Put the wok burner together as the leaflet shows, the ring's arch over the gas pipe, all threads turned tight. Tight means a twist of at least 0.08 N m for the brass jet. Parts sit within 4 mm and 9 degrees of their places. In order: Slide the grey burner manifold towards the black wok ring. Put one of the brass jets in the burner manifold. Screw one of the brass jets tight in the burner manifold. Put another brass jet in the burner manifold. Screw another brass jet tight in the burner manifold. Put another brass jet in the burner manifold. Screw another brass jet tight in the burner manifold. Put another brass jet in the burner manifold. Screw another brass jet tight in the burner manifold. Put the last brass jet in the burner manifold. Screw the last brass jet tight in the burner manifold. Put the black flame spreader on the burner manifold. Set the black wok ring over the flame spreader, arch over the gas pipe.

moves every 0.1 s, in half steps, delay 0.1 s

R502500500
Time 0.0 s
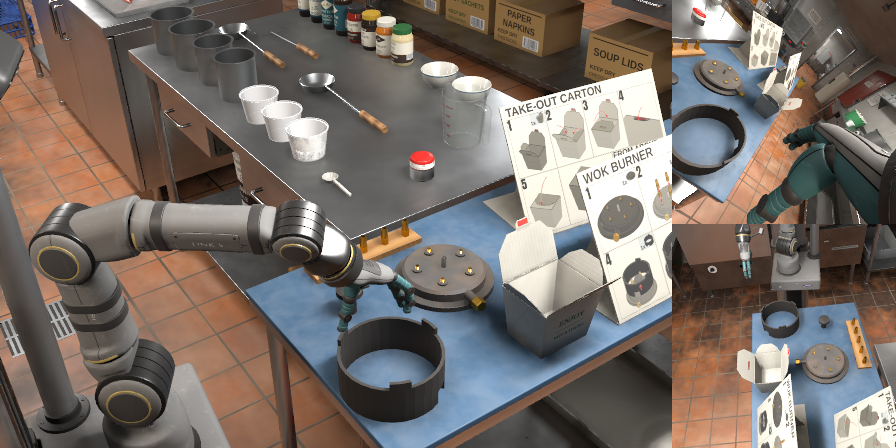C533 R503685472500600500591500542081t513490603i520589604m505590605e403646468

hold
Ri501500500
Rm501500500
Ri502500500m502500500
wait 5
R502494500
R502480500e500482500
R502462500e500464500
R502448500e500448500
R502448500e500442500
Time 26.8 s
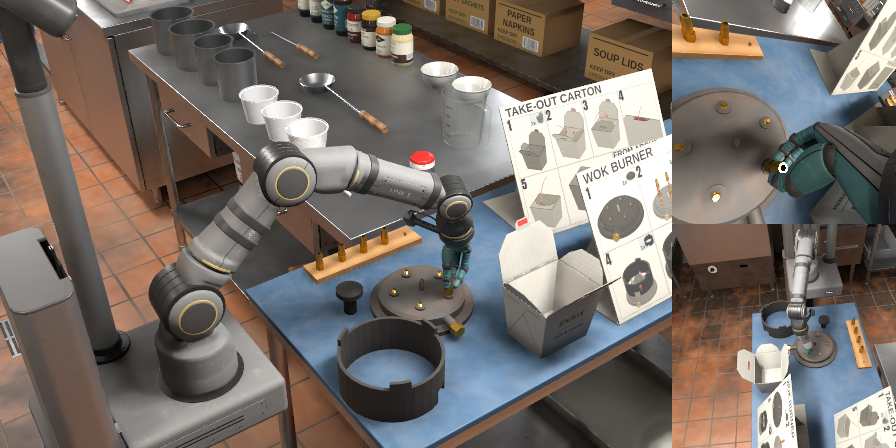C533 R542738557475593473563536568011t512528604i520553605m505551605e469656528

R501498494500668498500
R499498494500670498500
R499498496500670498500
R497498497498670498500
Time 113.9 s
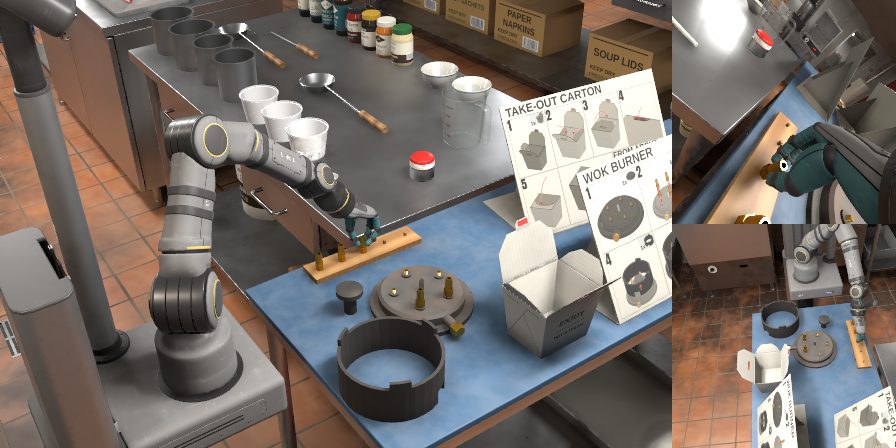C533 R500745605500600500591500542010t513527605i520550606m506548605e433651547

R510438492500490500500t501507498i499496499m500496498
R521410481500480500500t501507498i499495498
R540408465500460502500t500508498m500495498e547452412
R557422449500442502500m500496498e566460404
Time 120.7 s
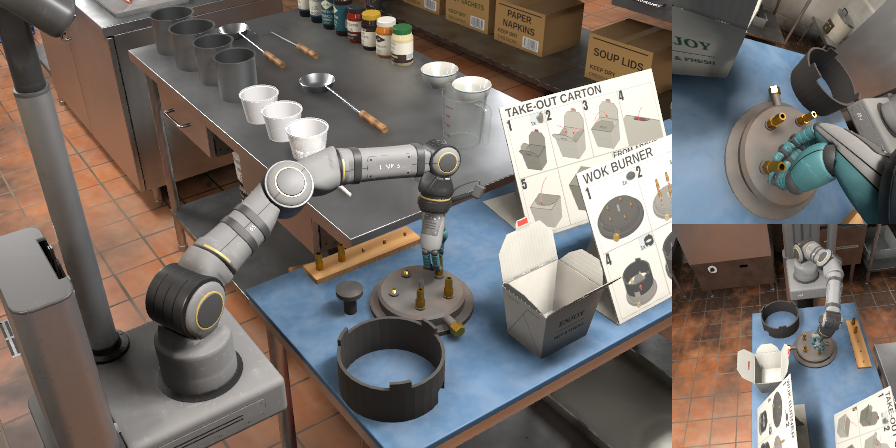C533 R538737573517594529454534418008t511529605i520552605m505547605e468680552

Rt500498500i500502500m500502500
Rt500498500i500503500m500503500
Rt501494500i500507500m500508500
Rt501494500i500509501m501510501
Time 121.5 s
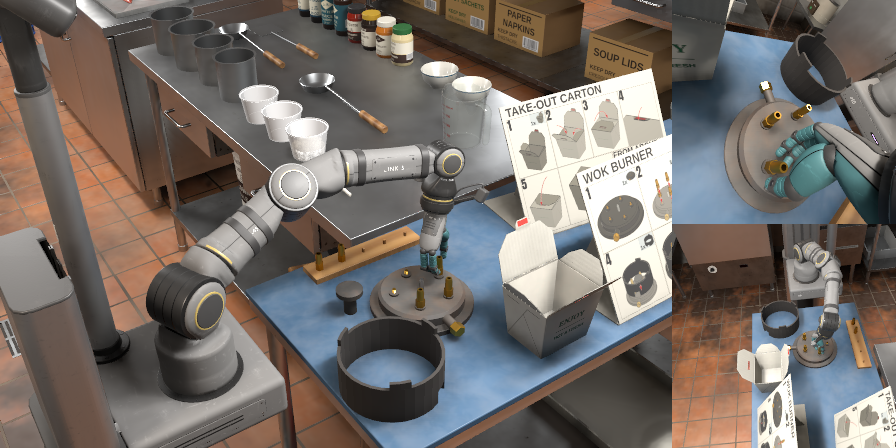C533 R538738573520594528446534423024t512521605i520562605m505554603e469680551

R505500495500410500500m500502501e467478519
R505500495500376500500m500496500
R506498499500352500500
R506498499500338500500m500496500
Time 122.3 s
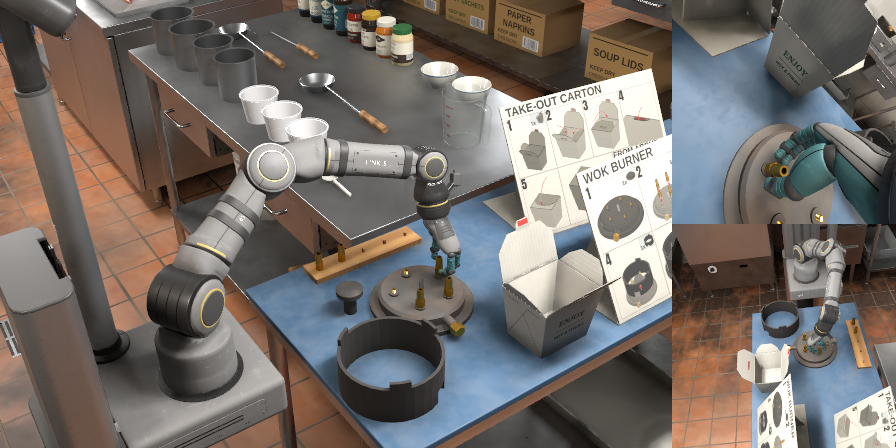C533 R539738573480593529552535422025t512521605i520558605m506558606e459669552

R503498505500332500500
R501498506500332500500
R501498506500332500500e533472442
R499498506502332500500
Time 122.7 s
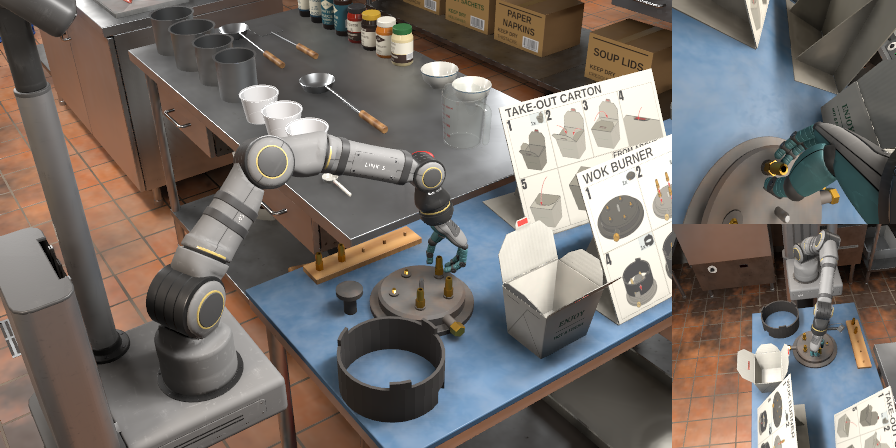C533 R538738573464593503593536491024t512521605i520558605m506558606e460661545

R499498504502332500500
R497498503500332500500
R497496503500332500500
R494498501500332500500
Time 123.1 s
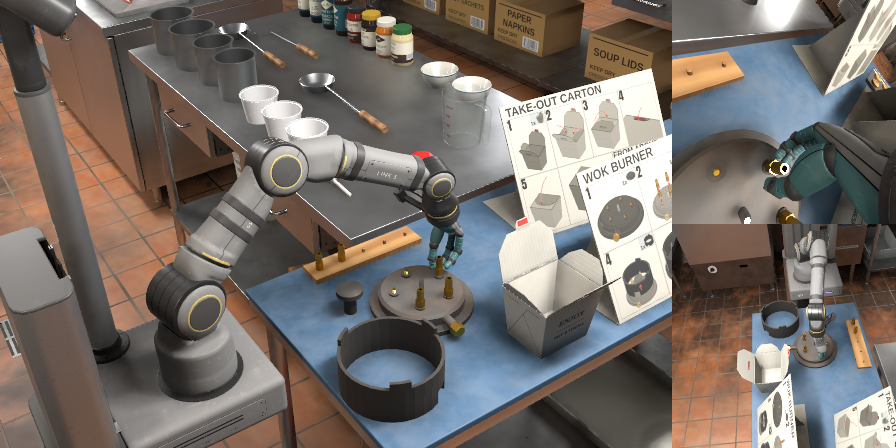C533 R538738573472593477573537558024t512521605i520558605m506558606e467660537

R496498501500332502500
R496498499500332502500
R495500497500332502500
R494500493500332500500e530552506
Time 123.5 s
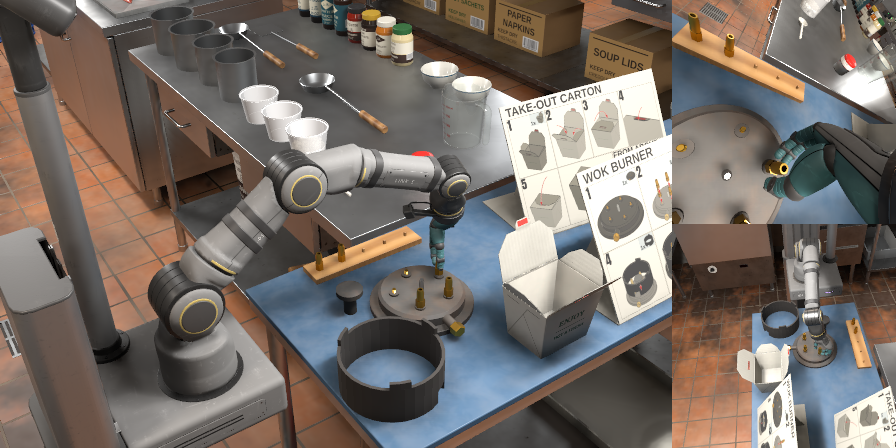C533 R538738573500593463501537593024t512521605i520558605m506558606e475665532

R494500493500332500500e523550513
R494500493500332500500
R497500495500344500500
R499500494500364500500t500501500m500499500
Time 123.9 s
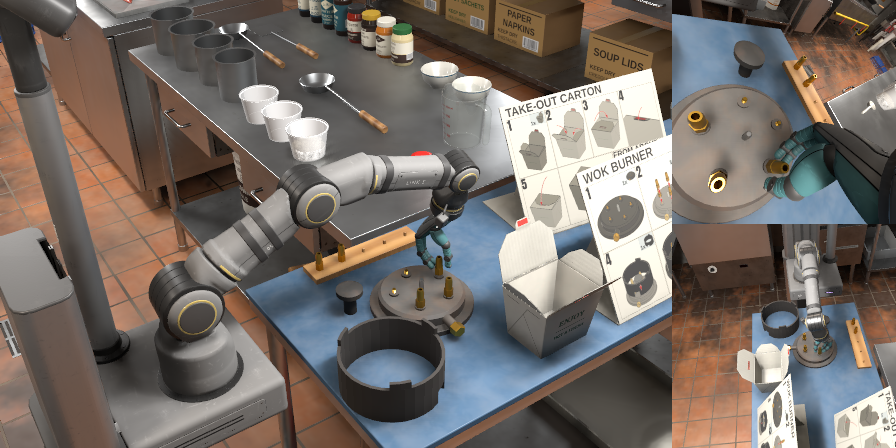C533 R538738573529593476429538560024t512521605i520558605m506558606e479672533

R499500494500398500500t500506500i500496501m500494500
R499498496500436500500
Rt500506500i500495500m500500499
Rt500506499i500493499
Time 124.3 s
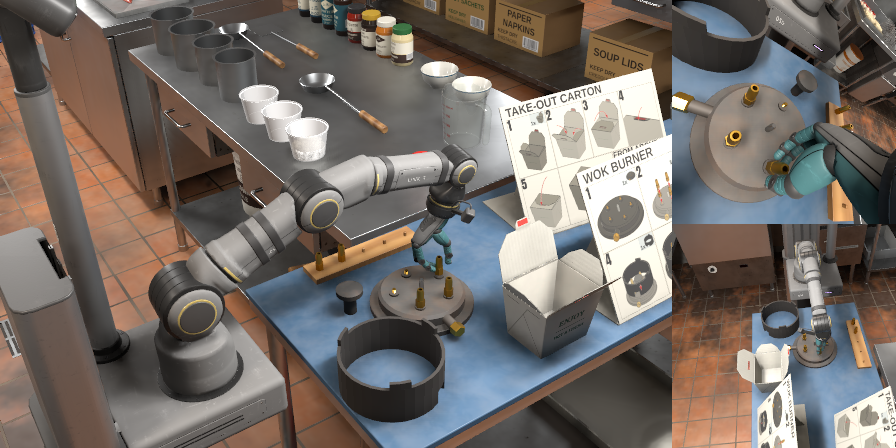C533 R538738573537593502407538497018t512525605i520556606m506555606e480675535

R502500498500496500500t500506499i500493499
Rt500504500i500499500
Rt501504499i500499499m499498500
Rt501508497i499497498m499495499
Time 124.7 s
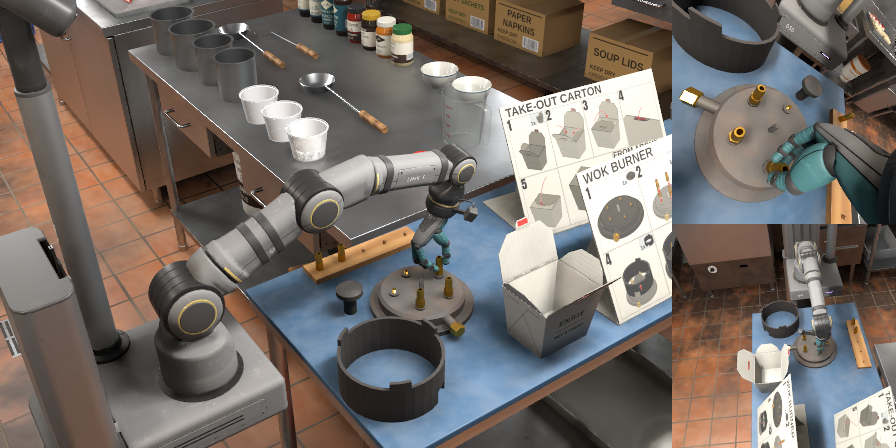C533 R538738573537593504408537491013t512528605i520551606m506557605e480675535

Rt501510496i499495498
R500498502500520500500t501508497i499496499
R499498504498550500500t501507498
R499498506498588500500
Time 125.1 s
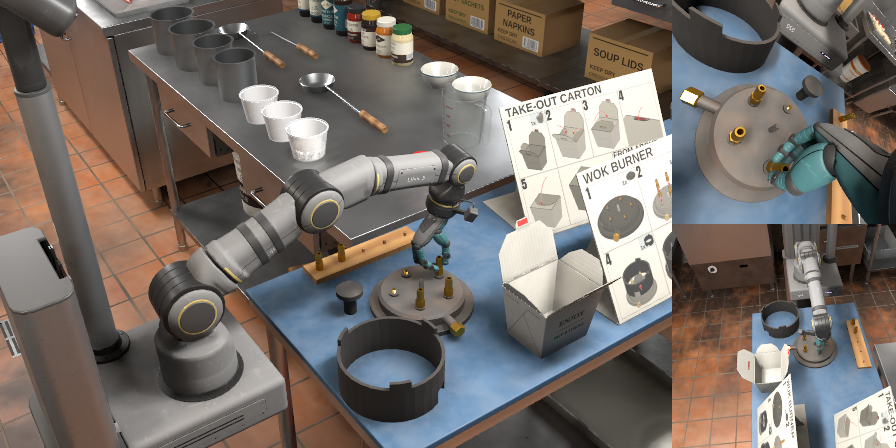C533 R538738573537593503408537492011t512529604i520551605m505555605e480675535

R500498508500624500500
R502498508500648500500
R504500507502660502500
R506500507502666502500
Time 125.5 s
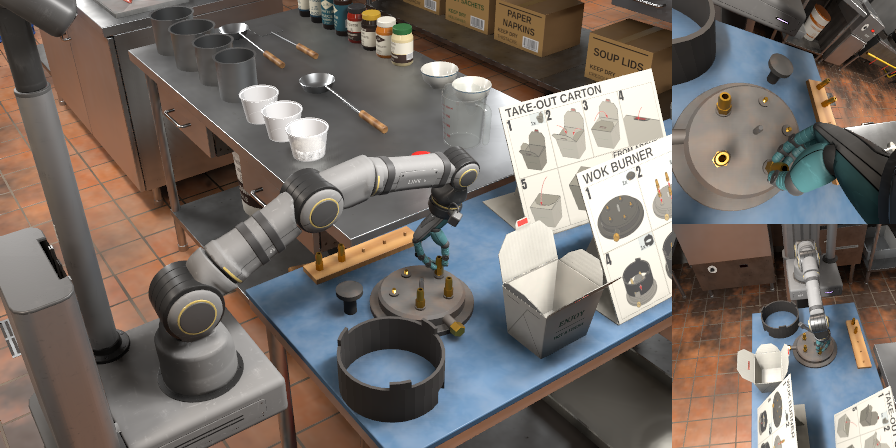C533 R538738573533593483417538541011t513529604i520551605m505555605e479673534

R507500505502668502500t500509497i499496499m500496499
R509498504502668500500t500511497e460448504
R509498502502668500500i499496499
R510498500502668500500
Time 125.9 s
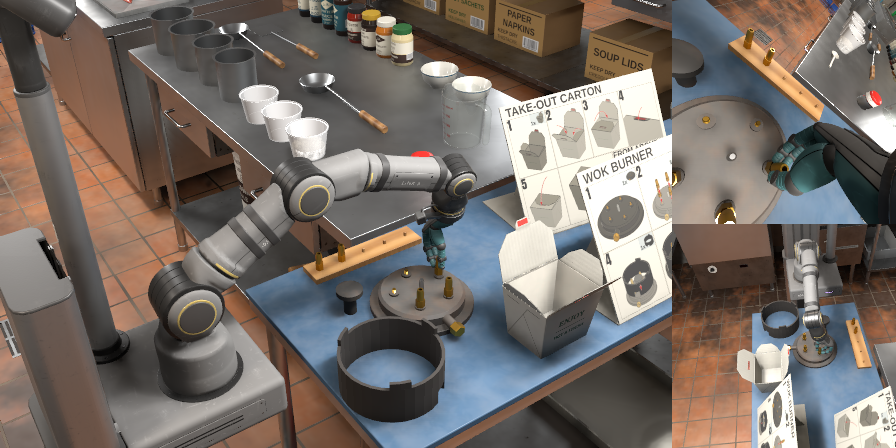C533 R538738573508593464478537590011t513529604i520550605m505554605e476666532

R510498498502668500500
R509500496502668500500
R507500494500668498500
R507500492500668498500
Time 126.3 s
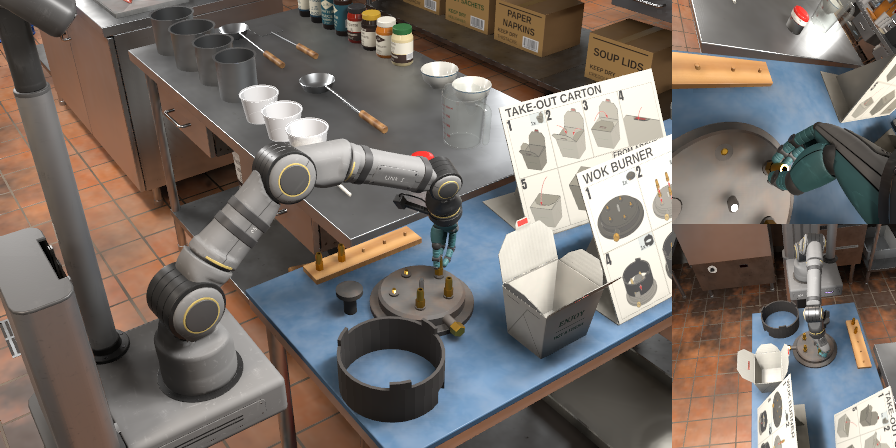C533 R538738573481593469547536580011t512529605i520550605m505554605e468660535

R504500491500668498500t501510497e450510564
R504500491500668498500t501511496
R502500491500668498500
R500500492500668498500
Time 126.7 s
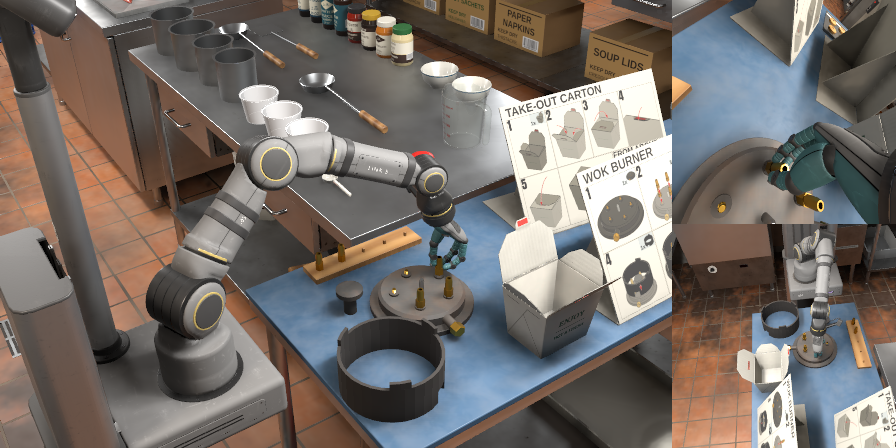C533 R538738573464593499593536504011t512529604i520550605m505554605e461660544

R498500492498668498500t501510497
R496500493498668498500
R494500493498668500500
R493500495498668500500
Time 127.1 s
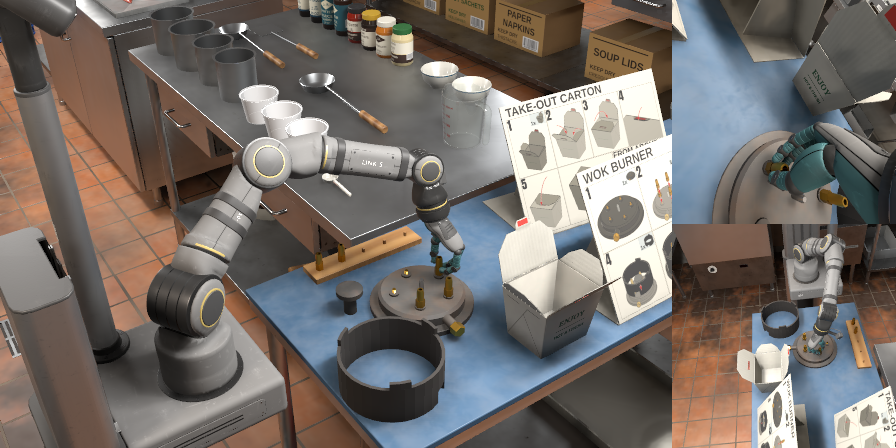C533 R538738573477594527563535431011t512529604i520550605m505554605e459667552

R493500497498668500500
R493500497498656500500
R494500499498638500500m500495498
R494500499500602500500t501504499i500498499m500498499
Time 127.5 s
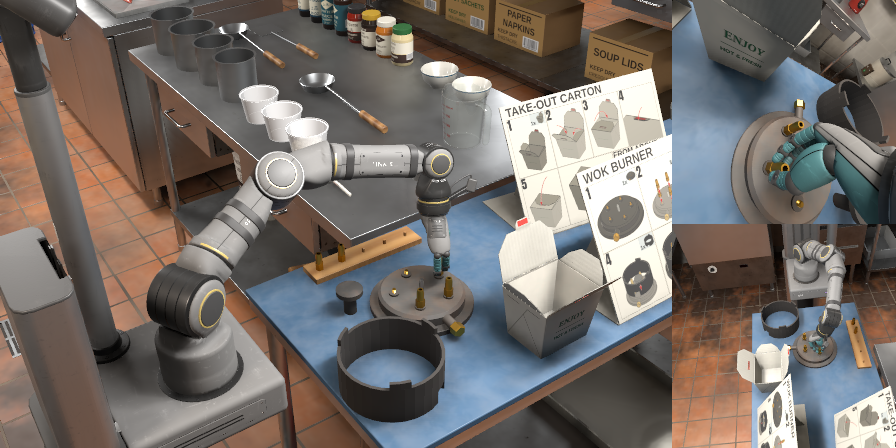C533 R538738573506594534487534407011t512530604i520551605m505555605e464676553

R496500499500564502500t500499500i500501500m500501500
R498500498500532502500t500499500
Rt500499500i500502500m500502500
Rt500498500i500503500m500503500
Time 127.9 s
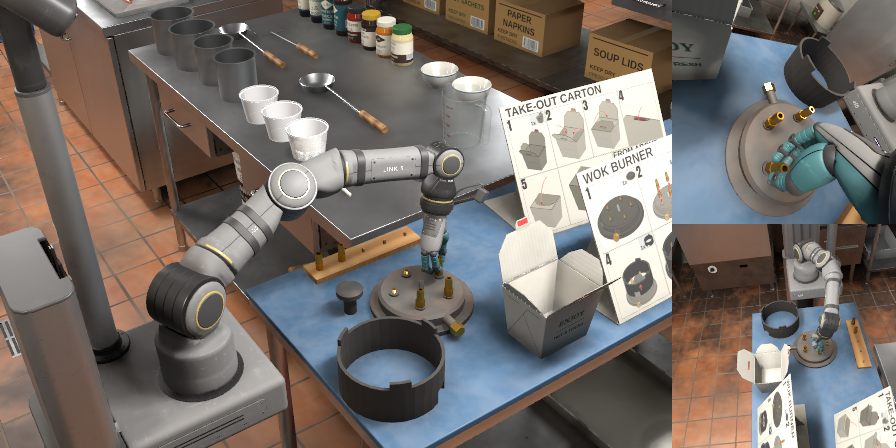C533 R538738573519594528449534421012t512528605i520551605m505555605e469680551

Rt500497500i500504500m500504500
Rt501494499i500506500
Rt501495500i500506500m500501500
Ri500503500m500499500
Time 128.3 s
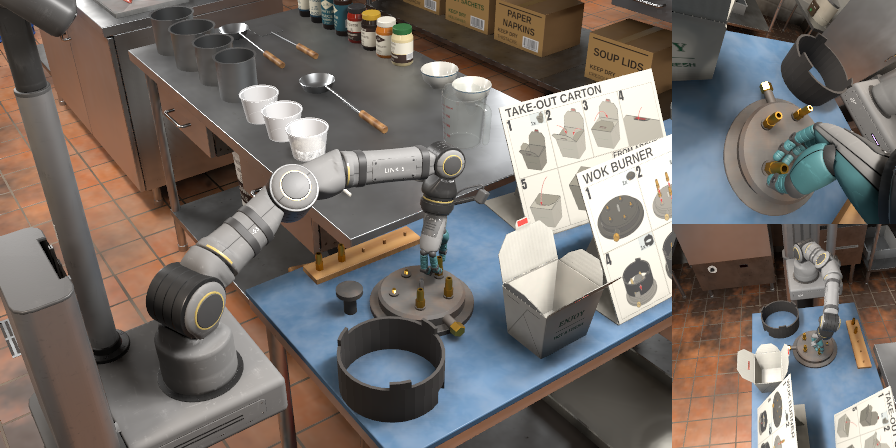C533 R538738573519594527446534423020t512525604i520555605m505559605e469681551

R502498500502482500500
R503498497502454500500
R506498499502414500500e464478516
R505498497502378500500
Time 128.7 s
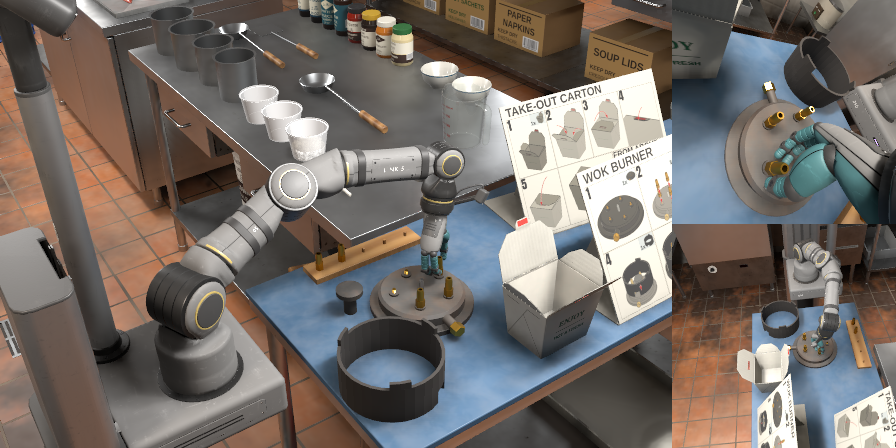C533 R538738573518594529452534419024t512521605i520558605m505558605e469680552

R506498499502352500500
R506496499502340500500
R506498501500334500500
R504498501500332498500
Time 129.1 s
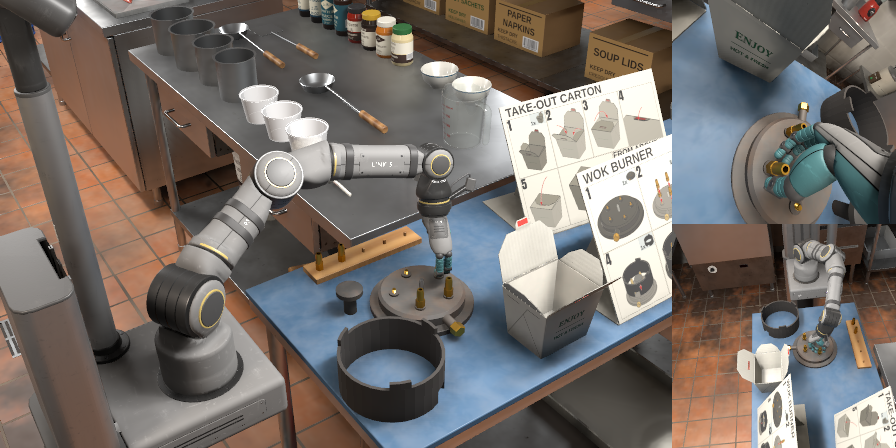C533 R539738573499593536503536407024t512521605i520558605m505558605e462674554

R505500503500332498500
R503498503500332500500
R503498505500332500500
R501498506500332500500e523464446
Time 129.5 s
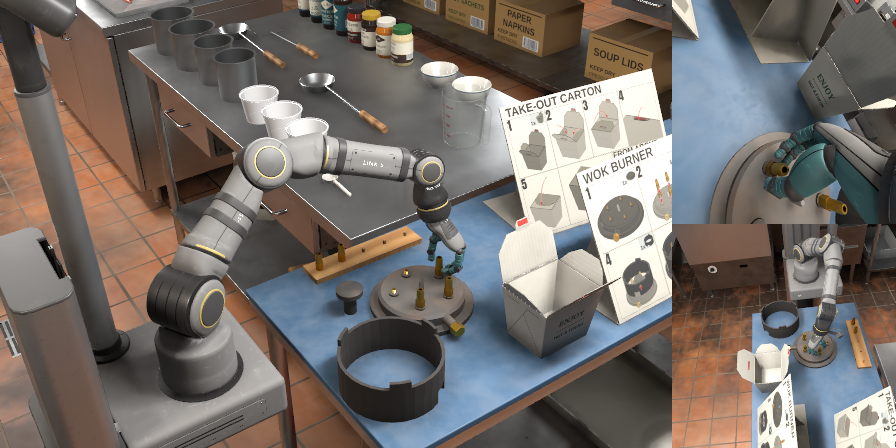C533 R538738573469593519580536452024t512521605i520558605m505558605e459665549

R501498506500332500500
R499498506500332500500
R499498504500332500500
R497498505502332500500
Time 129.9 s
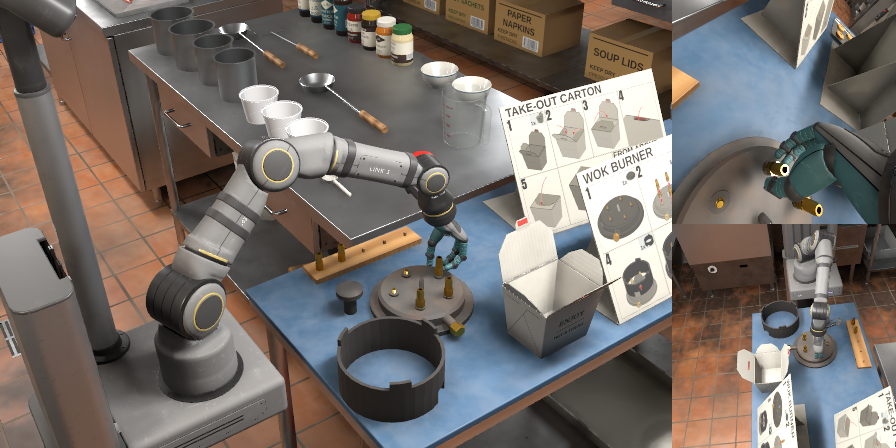C533 R538738574465593487588537530024t512521605i520558605m505558605e463660541

R497496503502332502500
R494496501500332502500
R494498499500332502500
R494498499500332500500
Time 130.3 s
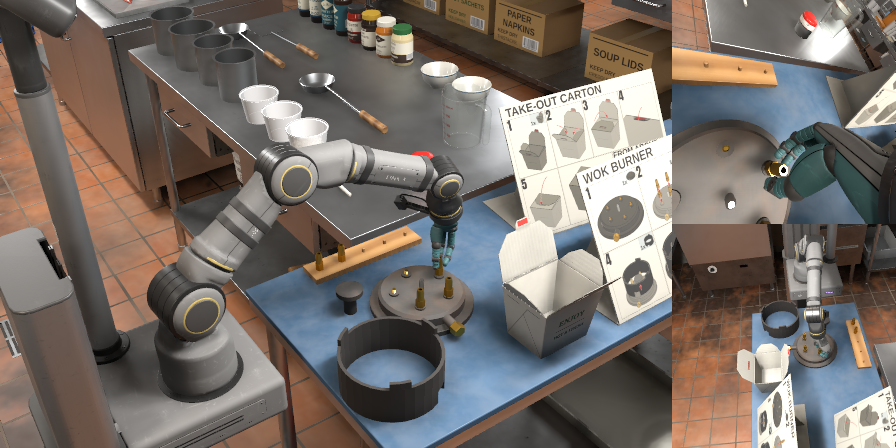C533 R538738574484593467541537583024t512521605i520558605m505558605e471662534

R495500497500332500500
R495500495500332500500e530550508
R496500493500332500500
R496498493500332500500
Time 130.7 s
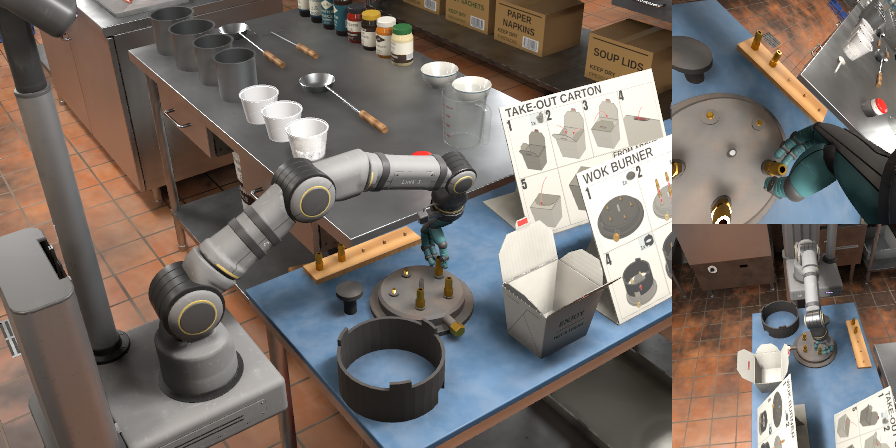C533 R538738573519593467453538580024t512521605i520558605m505558605e477669532

R496498493500344500500
R499498494500364500500t500502500i500501500
R499500494498398500500t500506500i500496500m500496500
R500500498500436500500
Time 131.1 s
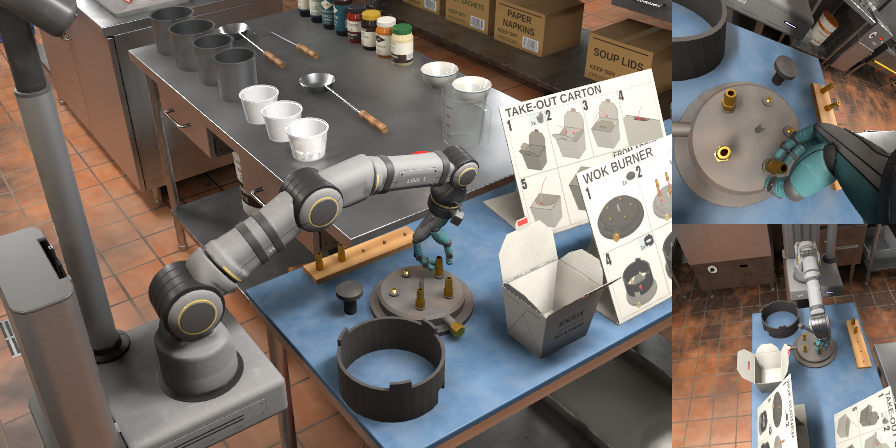C533 R538738573537592493409538518024t512521605i520558605m505558605e479674534

R500500498t500505500m500496500
R500498498500488500500t500505500i500496500m500496500
Rt500505500i500496500m500501500
Rt500505500i500496500
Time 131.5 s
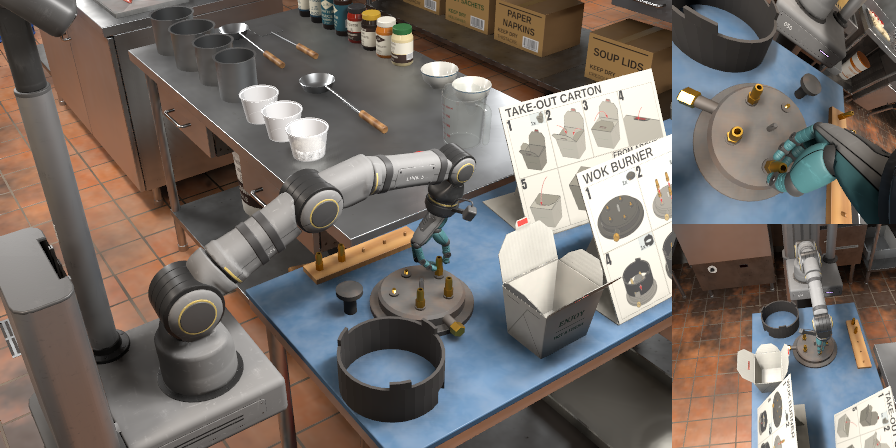C533 R538738573538593503408538493014t513527605i520554605m505554605e479675535

Rt500500499
Rt501505498i499498499m500497499
Rt501506498m500496499
R500500500500518500500
R500502502500546502500
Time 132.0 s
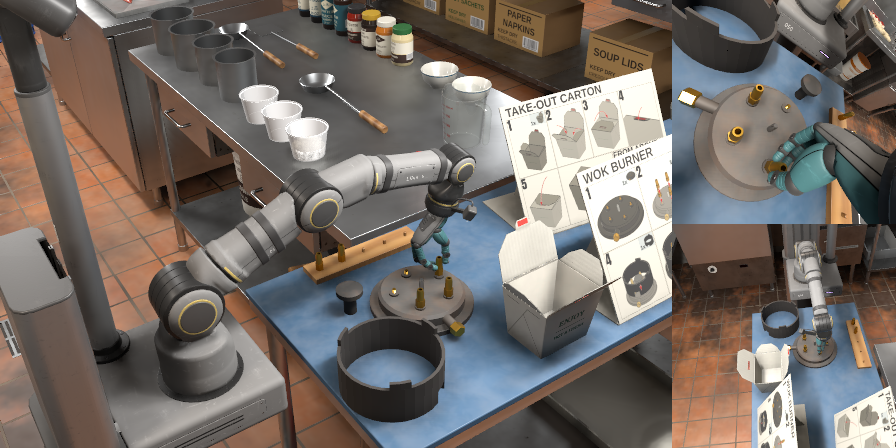C533 R538738573538593503408538492012t512529604i520552605m505554605e479675535

R501502504500586502500t501507498i500497499m500496499
R501502504500620502500t501508497
R503502505500646502500t501509497m500496499
R505502505500660500500t501510497m500495499
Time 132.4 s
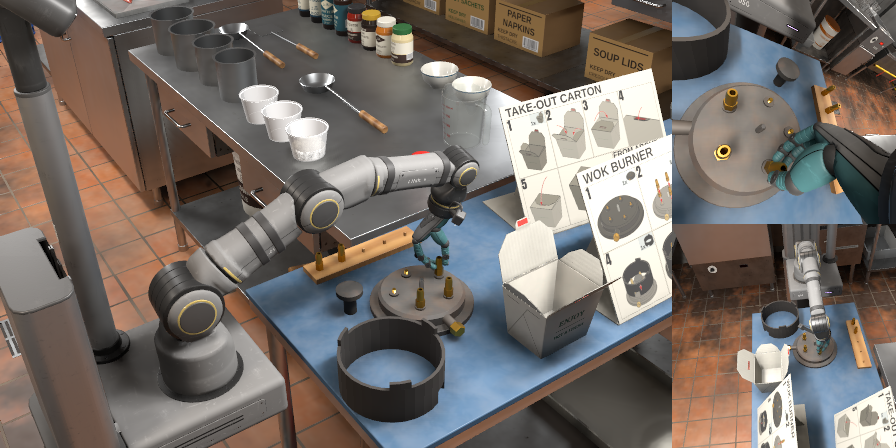C533 R538738573536593490410537524012t512529605i520552605m505554605e480675534

R505500505502666500500t501511497i499497500
R507500503502668500500t501512496i499497499
R506500501502668500500m500495498e460446504
R508502500502668500500t502512496
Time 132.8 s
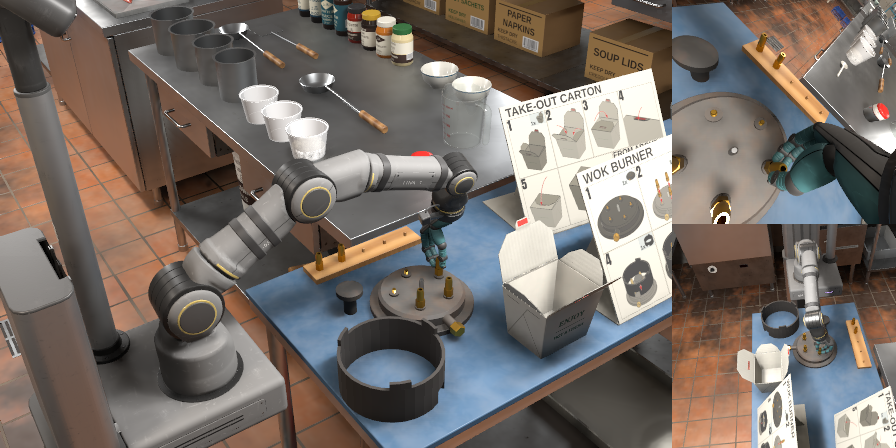C533 R538738573513593465468537587011t512529604i520551605m505553605e477668532

R508500498502668500500
R507500496502668500500
R507500494502668500500
R505500495500668500500
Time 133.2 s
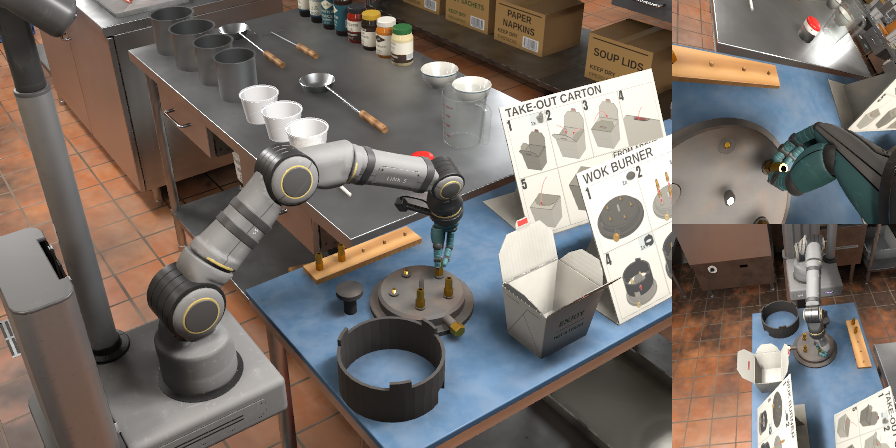C533 R538738573482593469547536580011t512529604i520551605m505554605e470661534

R505500493500668498500
R503500493500668498500e450510564
R503500493500668498500
R501500494498668498500
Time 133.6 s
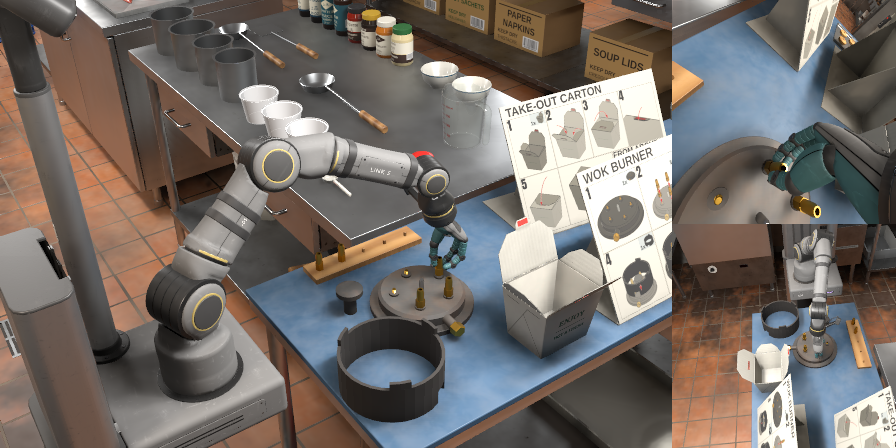C533 R538738573465593491590536525011t512529604i520552605m505554605e463660541

R499500494498668498500
R497500495498668498500
R497500495498668498500
R495500495496668501500
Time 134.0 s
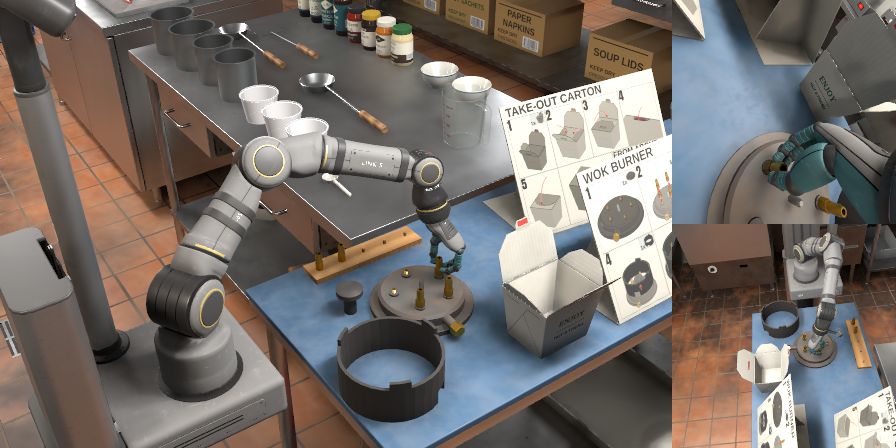C533 R538738573474593524570536438011t512529604i520551605m505554605e458665550

R495500497496668501500
R494502499496668501500
R494502499498654500500
R494502499498636502500t503510497m500493498
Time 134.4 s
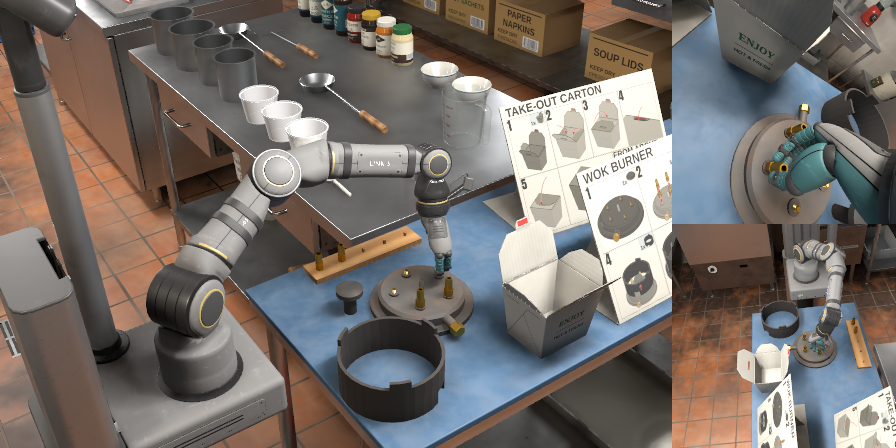C533 R538738573502594535496535406011t511529604i520552605m505554605e462674554

R496502499498600502500t502505499i500498500m500497499
R498502500498564502500t500499500i499500500m500501500
R500500500500532502500i500501500
Rt500499500i500502500m500503500
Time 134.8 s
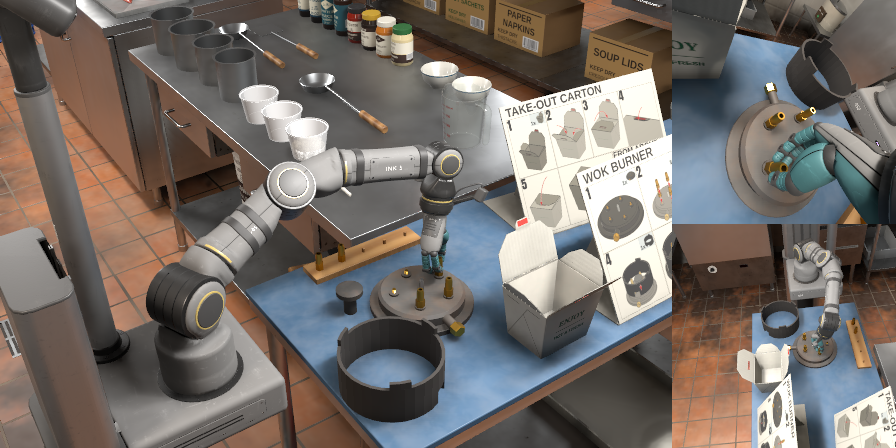C533 R538738573519594528449534421012t511528604i520552605m505554605e468680552

Rt500498500i500503500m500503500
R500500498t500497500i500505500m500504500
Rt500497500i500505500m500502500
Rm500500501
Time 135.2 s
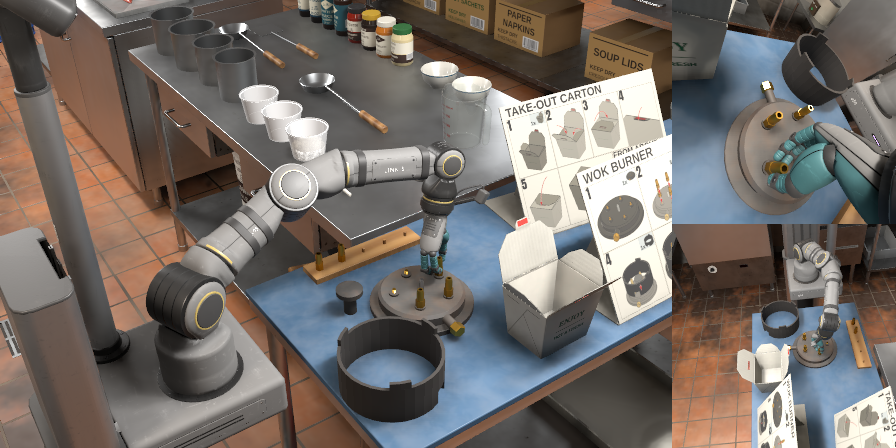C533 R538738573520594528446534423017t511526604i520554605m505557605e469680551

Rt501496500i500501500m500499500
R502498500500482500500m500499500
R502498498500454500500i500500501e481494514
R503498497500414500500
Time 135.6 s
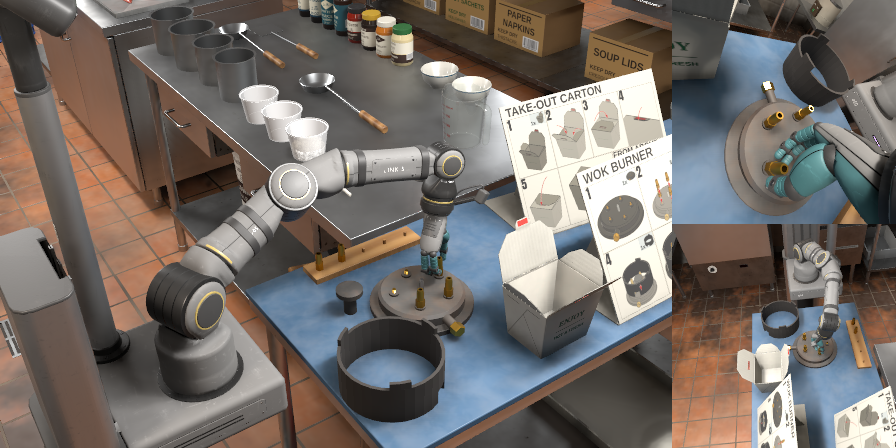C533 R538738573519594528447534422022t512523604i520557605m505557605e469680551

R503498497500378500500t501499500
R506498499500354500500
R506498499500340500500
R506498501500334500500
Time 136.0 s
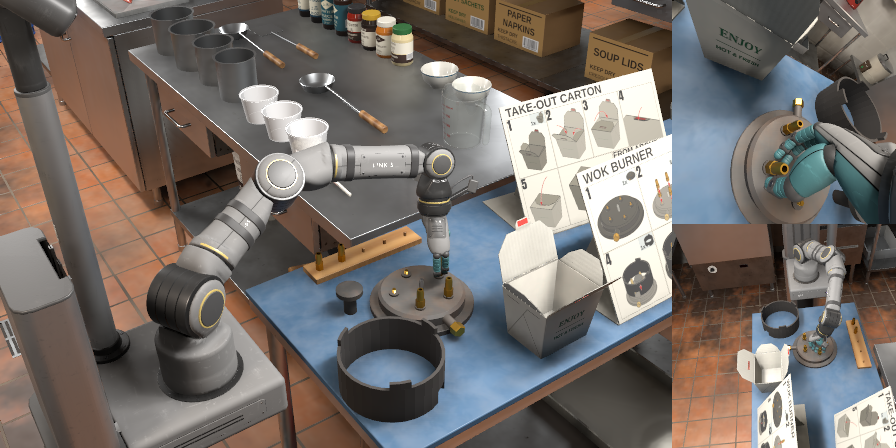C533 R538738573502594535494535407024t512521604i520558606m505557605e463676554

R506498501500332500500
R505498503500332500500
R503500503500332500500
R503498505500332500500
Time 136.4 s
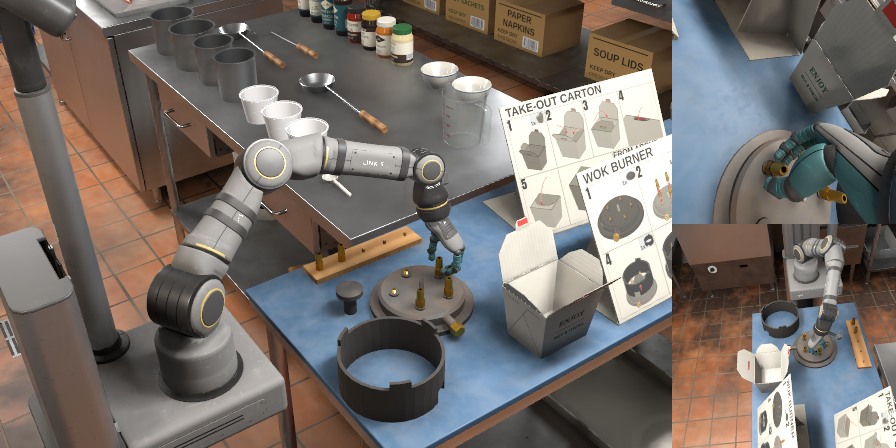C533 R538738573474593524567536435024t513521604i520557606m505557605e459667552

R501498506502332500500
R501498506502332500500
R499498504502332500500
R499496504502332500500e546496445
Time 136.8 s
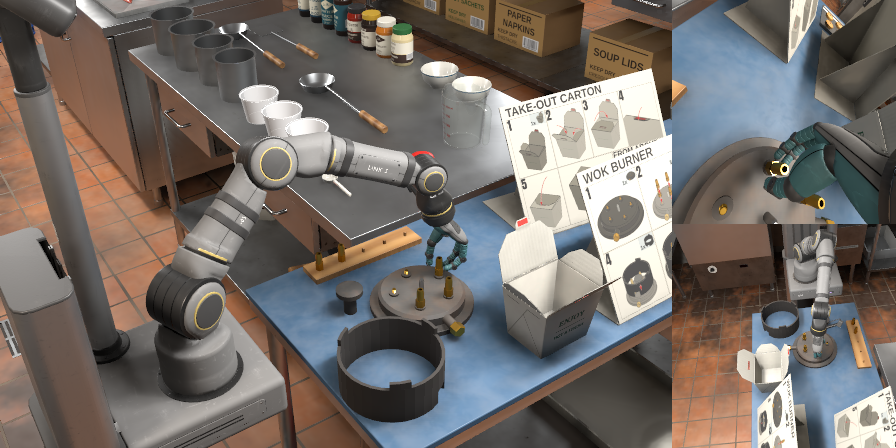C533 R538738573465593492591536521024t513521604i520557606m505557605e462660543

R497496505500332500500
R497496503500332500500
R496498501500332500500
R496500499500332500500
